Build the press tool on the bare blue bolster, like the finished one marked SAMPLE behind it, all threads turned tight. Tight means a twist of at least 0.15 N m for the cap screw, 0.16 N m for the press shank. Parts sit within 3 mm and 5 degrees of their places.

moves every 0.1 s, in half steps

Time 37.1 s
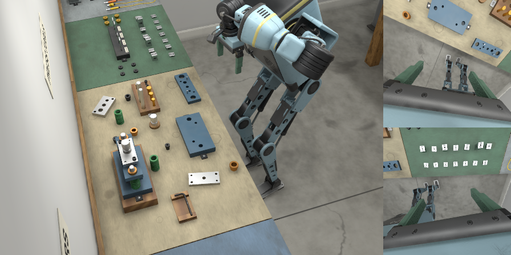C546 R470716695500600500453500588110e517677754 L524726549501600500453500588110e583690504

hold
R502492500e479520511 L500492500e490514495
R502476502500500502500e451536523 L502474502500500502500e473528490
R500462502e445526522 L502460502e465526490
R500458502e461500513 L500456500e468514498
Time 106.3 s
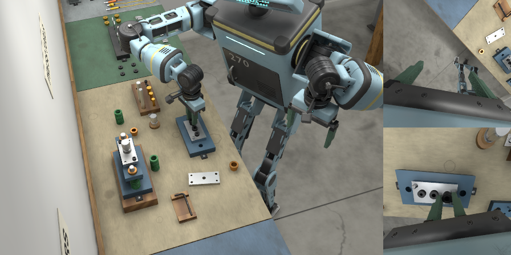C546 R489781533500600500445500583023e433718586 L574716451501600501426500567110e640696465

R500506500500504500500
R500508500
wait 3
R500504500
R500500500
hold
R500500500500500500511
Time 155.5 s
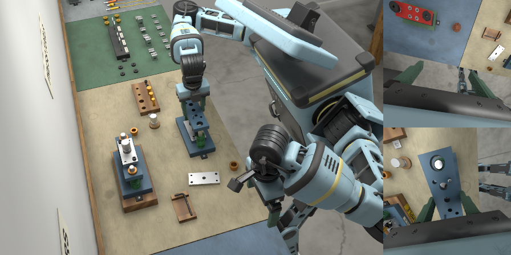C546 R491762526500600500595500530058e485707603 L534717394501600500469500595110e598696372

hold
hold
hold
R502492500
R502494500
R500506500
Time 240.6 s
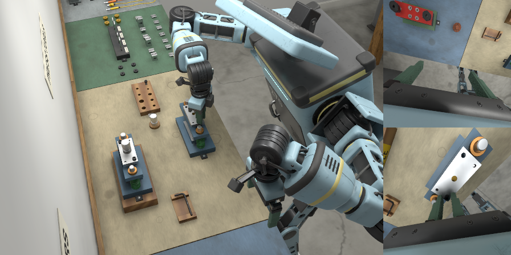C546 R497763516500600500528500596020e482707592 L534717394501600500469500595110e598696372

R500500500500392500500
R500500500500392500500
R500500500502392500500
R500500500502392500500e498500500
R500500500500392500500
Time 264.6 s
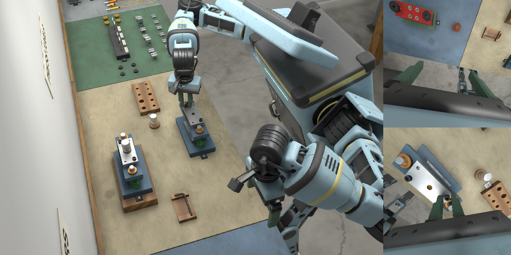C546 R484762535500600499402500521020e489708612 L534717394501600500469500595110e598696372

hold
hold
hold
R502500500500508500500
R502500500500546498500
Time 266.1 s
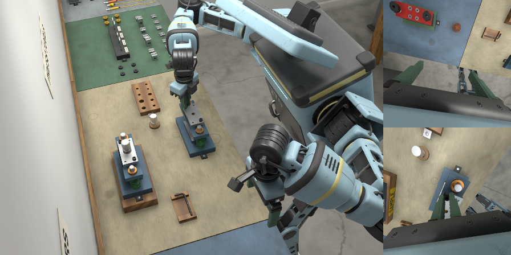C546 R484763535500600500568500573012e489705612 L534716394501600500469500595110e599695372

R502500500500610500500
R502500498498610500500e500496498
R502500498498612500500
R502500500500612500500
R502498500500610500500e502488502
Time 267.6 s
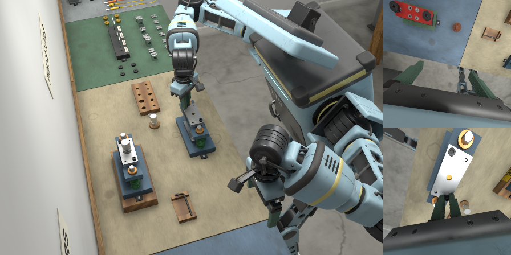C546 R484763535500600500434500425012e489702612 L534717394501600500469500595110e598695372

R500498500500612500500e500492496
R500498500500604500500
R500498500500564500500
hold
R502498500500504500500
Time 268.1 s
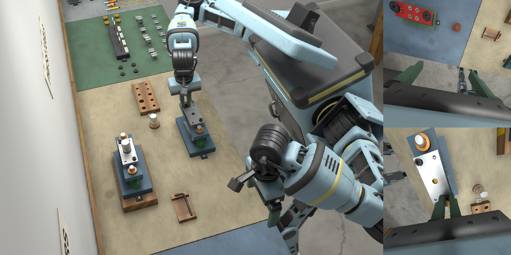C546 R484763535500600500403500476012e489701612 L534716394501600500469500595110e598696372

hold
hold
R500498500500498500510
R500498500500500500508
R500498500500500500500
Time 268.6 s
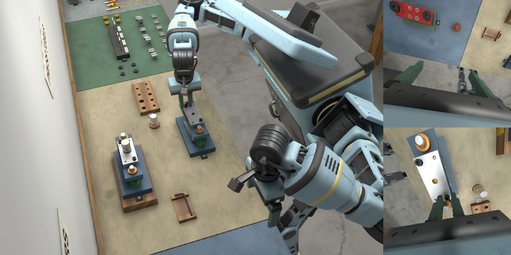C546 R484762535500600500403500476020e490701612 L534716394501600500469500595110e598696372

R500500500
R500500500500498500500
R500502500500484500500
R500502500500466500500
R500502500500434500500e500500498
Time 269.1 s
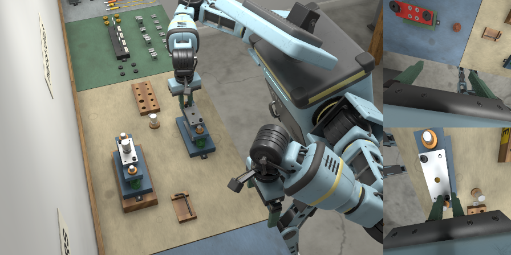C546 R484763535500600500409500458020e489701612 L534717394501600500469500595110e598696372

R500502500500406500500
R500500500500396500500
R500500500500392500500e500504500
R500500500500392500500
R500500500500392500500
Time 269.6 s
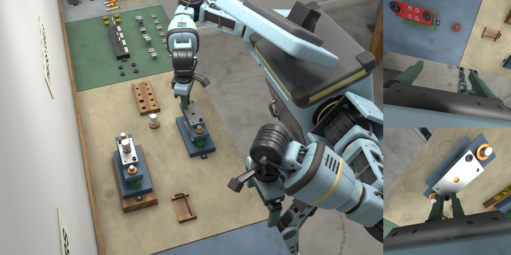C546 R484763535500600500485500401020e489702612 L534716394501600500469500595110e598695372

R500502500500392500500e498506498
R500500500500390500500
R502498500500390500500
R500498500500392500500e500500498
R500502500500392500500
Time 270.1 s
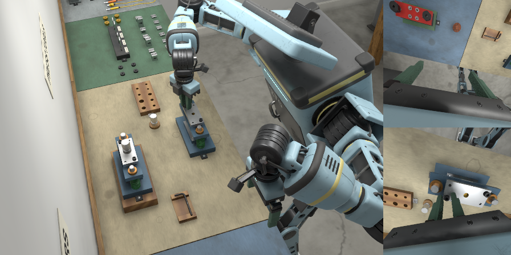C546 R484763535500600500576500435020e489704612 L534716394501600500469500595110e598696372

R500500500500392500500
R500500500500392500500e500504502
R500500500500392500500
R500500500500392500500
R500500500500390500500e500504502
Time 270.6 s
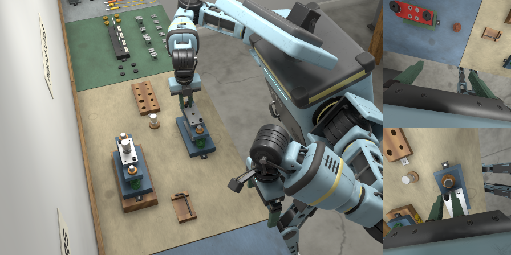C546 R484763535500600500595500530020e489705612 L534717394501600500469500595110e598696372

R500500500500392500500
R500500500500392500500
R500500500500392500500e500502500
R500500500500392500500
R500500500500390500500
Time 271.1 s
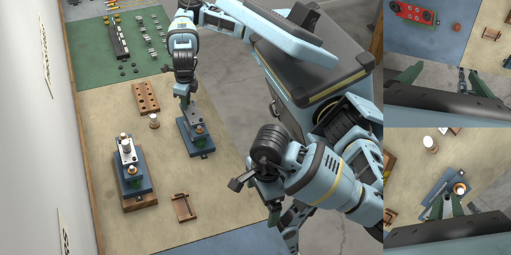C546 R484763535500600500524500597020e489706612 L534717394501600500469500595110e598696372

R500500500500390500500e500504500
R500500500500392500500
R500500500500392500500
R500500500500392500500e500502500
R500500500502392500500
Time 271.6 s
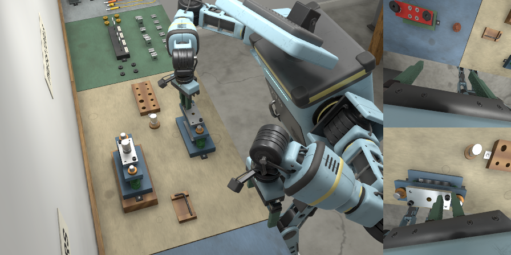C546 R484763535500600499430500572020e489708612 L534717394501600500469500595110e598696372

R500500500502392500500
R500500500500398500500e500502500
R500500500500436500500
R500500500500476500500
hold
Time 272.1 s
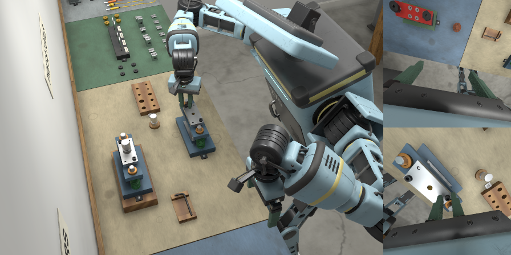C546 R484763535500600500402500520020e489708612 L534717394501600500469500595110e598696372

hold
hold
R500500502500500500480
hold
hold
hold
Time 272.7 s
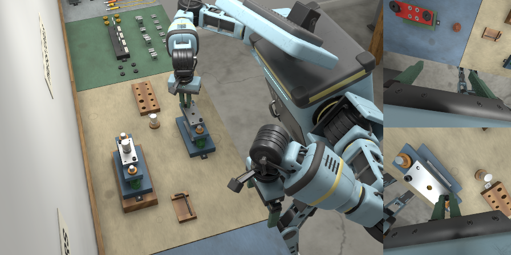C546 R484763535500600500402500520011e489708612 L534717394501600500469500595110e598696372

R500500500500508500500
R500500500500548500500
R500500500500588500500
R502500500500606500500e500494500
R502500500500610500500
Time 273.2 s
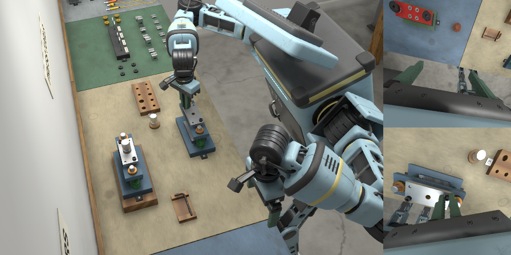C546 R484763535500600500434500575011e489708612 L534717394501600500469500595110e598696372

R502500500500612500500
R502500500500612500500e500494500
R502500500500610500500
R502500500500610500500
R502500500500612500500e502492502
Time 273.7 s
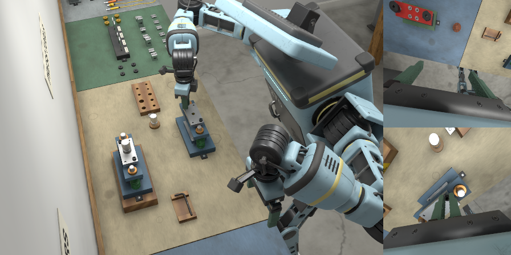C546 R484763535500600500532500595011e489707612 L534716394501600500469500595110e598696372

R502500500500612500500
R500500500500610500500
R500500500500612500500
R502498500500612500500e500492500
R502498500500612500500
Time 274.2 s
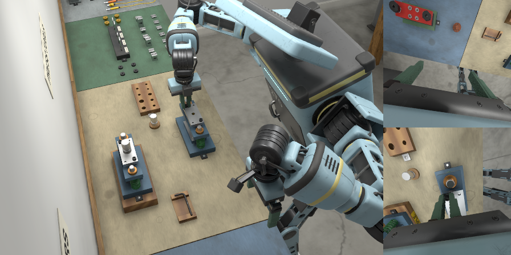C546 R484763535500600500598500520011e489705612 L534717394501600500469500595110e598696372

R502498500500610500500
R500498500500610500500e502490502
R500498500500612500500
R500498500500612500500
R500498500500612500500
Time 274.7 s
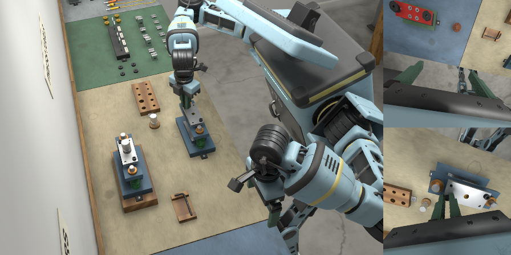C546 R484763535500600500567500426011e489704612 L534717394501600500469500595110e598696372

R500498500500612500500e502490502
R500498500500610500500
R500498500500610500500
R500498500500612500500
R500498500500612500500e500494498
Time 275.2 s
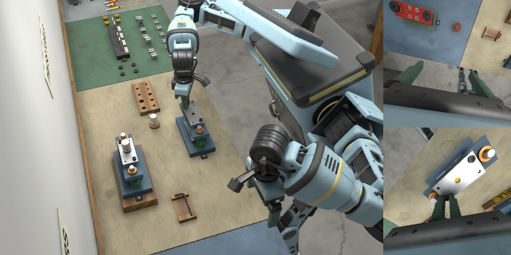C546 R484763535500600500470500405011e489703612 L534717394501600500469500595110e599695372

R500498500500610500500
R500498500500612500500
R500498500500612500500e502488500
R500498500500602500500
R500498500500564500500
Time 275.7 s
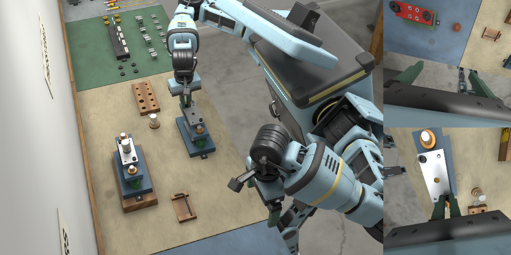C546 R484763535500600500404500471011e490701612 L534716394501600500469500595110e598696372

R500498500500524500500
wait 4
R502496500
hold
hold
hold
R502496500500500500510
R502496500500500500508
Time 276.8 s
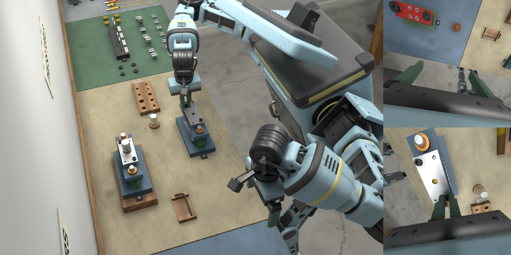C546 R484763535500600500403500476012e490701612 L534716394501600500469500595110e598696372

hold
hold
R498502500500492500500
R498502500500476500500
R500502500500450500500
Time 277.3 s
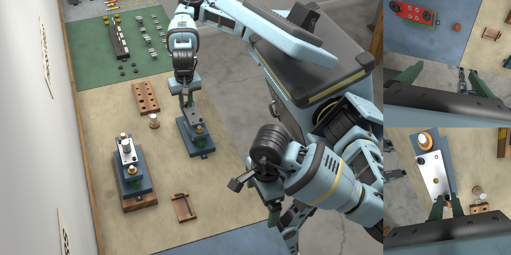C546 R484763535500600499405500468019e490701612 L534717394501600500469500595110e598696372

R500502500500420500500
R500500500500400500500e500502500
R500500500500394500500
R500500500500392500500
R500500500500392500500e500502502
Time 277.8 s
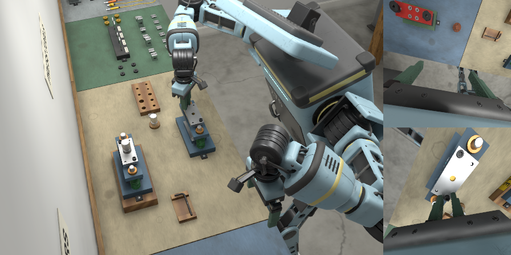C546 R484763535500600499465500406019e489703612 L534717394501600500469500595110e598696372

R500500500500392502500
R500500500500390502500
R502502500502390500500
R500498500500392500500e500500502
R500500500500392500500
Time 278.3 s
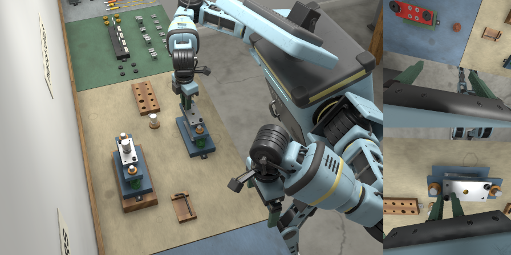C546 R484763535500600500561500421019e489704612 L534717394501600500469500595110e598696372

R500500500500392500500
R500500500500392500500
R500500500500392500500e500502500
R500500500500392500500
R500500500500392500500
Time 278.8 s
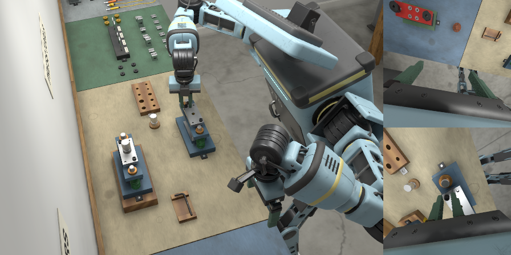C546 R484763535500600500599500510019e489705612 L534716394501600500469500595110e598696372

R500500502500392500500e500504498
R500500500500392500500
R500500500500392500500
R500500500500392500500e500500500
R500500500500392500500
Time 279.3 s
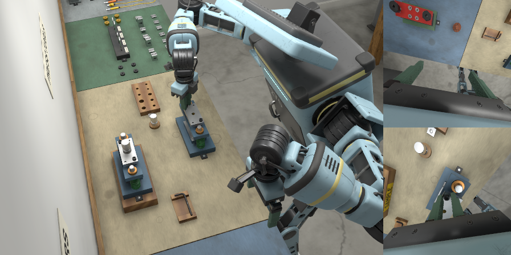C546 R484763535500600500544500590019e489706612 L534717394501600500469500595110e598696372

R500500500500390500500
R500500500500392500500
R500500500500392500500e500500498
R500500500500392500500
R500500500500392500500
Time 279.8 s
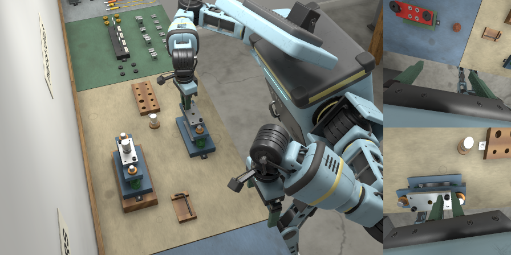C546 R484763535500600499446501584019e489707612 L534716394501600500469500595110e598696372

R500500500502392500500e498502498
R500500500502392502500
R500500500500416500500
R500500500500460500500
R500500500500490500500
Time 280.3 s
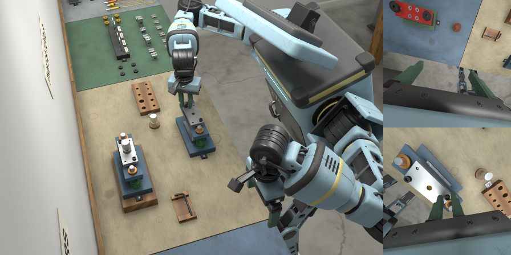C546 R484763535500600500402500522019e489709612 L534717394501600500469500595110e598696372

hold
hold
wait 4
R498502500
R498502498498500500481
hold
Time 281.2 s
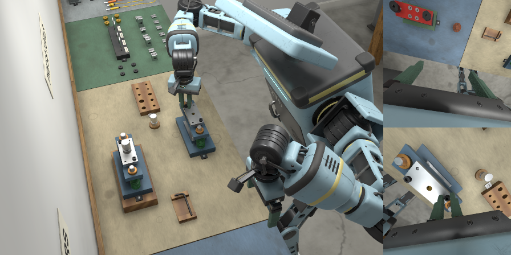C546 R484763535500600499402500521013e489709612 L534717394501600500469500595110e598696372

hold
hold
R500500500500508500500
R500500500500546500500e500494500
R500500500500586500500
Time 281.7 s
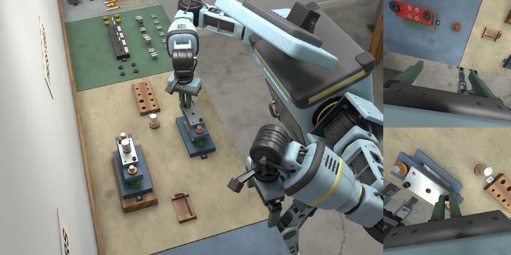C546 R484763535500600499410500544012e489708612 L534717394501600500469500595110e598696372

R500498500500606500500
R500498500500610500500e502492502
R500498500500612500500
R500498500500612500500
R502498500500612500500e500492502
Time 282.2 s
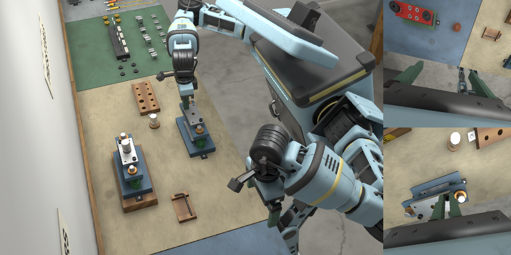C546 R483763535500600500491500600012e489707612 L534717394501600500469500595110e598695372

R502498500500610500500
R502498498498610500500
R502498498498612500500
R502498498498610498500e500496498
R502498498498610498500
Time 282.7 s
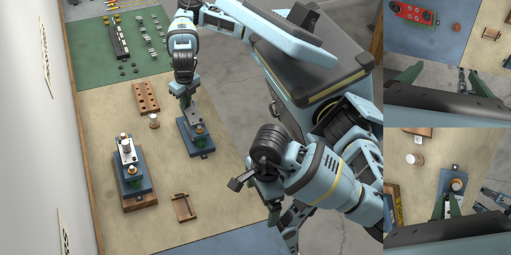C546 R484763535500600500581500558012e489706612 L534717394501600500469500595110e598696372

R500498498498612500500
R500498498498612500500e502490500
R500498498498612500500
R500498498500612500500
R500498498500610500500
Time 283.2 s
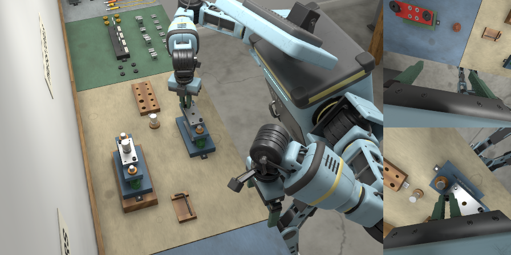C546 R484763535500600500591500459012e489705612 L534716394501600500469500595110e598696372

R500498498498610500500e502492500
R500498498498610500500
R500498498498612500500
R498498498500612500500e500492498
R498498498500610500500
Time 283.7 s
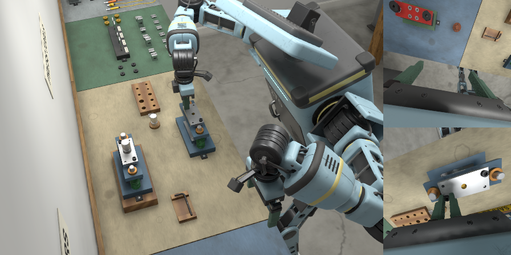C546 R484763535500600500511500401012e489704612 L534717394501600500469500595110e598696372

R498498498500610500500
R500498498500612500500
R498498500498612500500e502492498
R498498500498610500500
R498496500500610500500
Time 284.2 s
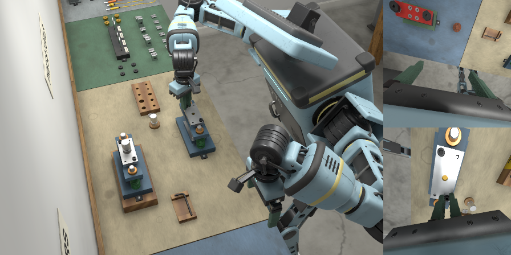C546 R484763535500600499420500440012e489702612 L534717393501600500469500595110e598696372

R498496500500604500500e502488500
R500496500500566500500
R500496500500524500500
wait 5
R500494500
hold
hold
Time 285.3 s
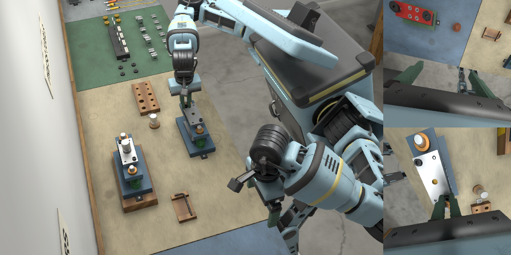C546 R484763535500600500403500476012e490701612 L534717394501600500469500595110e598696372

R500492500500500500510
R500492500500500500507
hold
hold
R500504500500492500500
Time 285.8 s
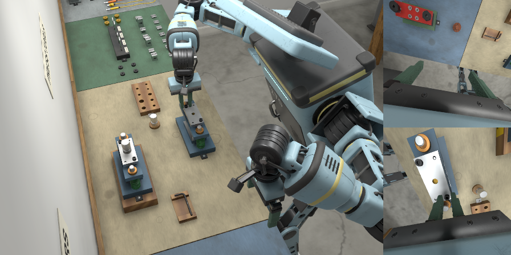C546 R484762535500600499403500475019e490701612 L534717394501600500469500595110e598696372

R500504500500476500500
R500504500500452500500
R500502502500422500500
R500500500500402500500
R500498500500398500500e500498498
